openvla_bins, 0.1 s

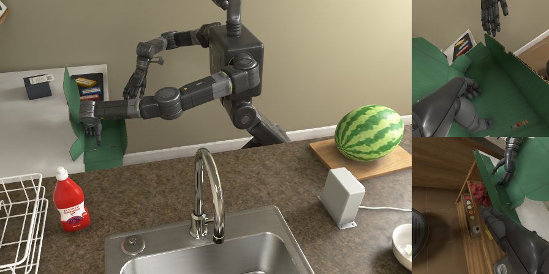R -312 -208 1734, 9 69 71, -51 65 -56, 29, tips 55 103 74, 27 143 97, 4 151 105, -18 144 97, -40 123 85. L -462 4 1485, -3 81 58, 34 55 -76, 62, tips 15 -9 125, 21 -87 125, 4 -84 125, -12 -85 121, -27 -87 109. Base. Camera 1740, 2 -81 -59

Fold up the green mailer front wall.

128 129 128 128 128 128 76 128 128 128 128 128 128 128 128 128 128 128 128 128 128 128 128 128 128 128 128 128 159 128 128 128 128 128 128 128 128 128 128 128 128 128 128 128 128 128 128
